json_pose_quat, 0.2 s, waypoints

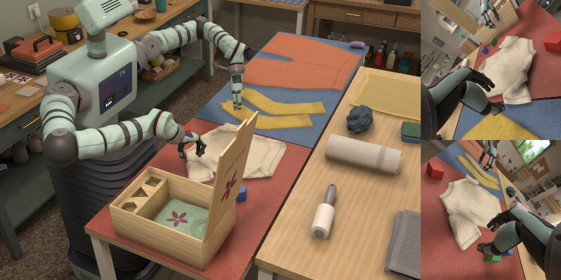R 461 -94 112, 2 4 -100, 50 87 4, 38, tips 13 14 104, 18 65 105, 4 65 105. L 447 270 103, 3 -3 -100, -55 84 -4, 39, tips 13 -13 105, 18 -64 105, 4 -65 105. Base. Camera 1076 -1083 1004, -39 71 -58, 89 46 -3
{"right": {"position": [0.461, -0.094, 0.112], "rotation": [0.006, 0.257, 0.966, 0.021], "gripper": 0.038, "thumb": [0.013, 0.014, 0.104], "index": [0.018, 0.065, 0.105], "middle": [0.004, 0.065, 0.105]}, "left": {"position": [0.447, 0.270, 0.103], "rotation": [0.009, -0.286, 0.958, -0.017], "gripper": 0.039, "thumb": [0.013, -0.013, 0.105], "index": [0.018, -0.064, 0.105], "middle": [0.004, -0.065, 0.105]}, "base": [0.000, 0.000, 0.000]}

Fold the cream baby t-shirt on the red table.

{"right": {"position": [0.462, -0.095, 0.099], "rotation": [0.007, 0.208, 0.978, 0.026]}, "left": {"position": [0.435, 0.264, 0.090], "rotation": [0.008, -0.290, 0.957, -0.019], "thumb": [0.013, -0.014, 0.104], "index": [0.018, -0.065, 0.105]}, "base": [0.000, 0.000, 0.001]}
